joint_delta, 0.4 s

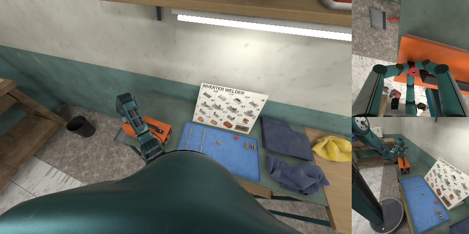R joints -44 32 87 13 -80 163, 440 380 149, 0 0 -100, -45 -89 0, 20, tips 0 -13 148, 18 10 151, -19 11 152. Torso joints 743. Base. Camera 98 13 804, 53 10 -84, 19 -98 0

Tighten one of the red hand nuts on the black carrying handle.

R535544419719376137514t500490504i504502501m498501501 B500500500
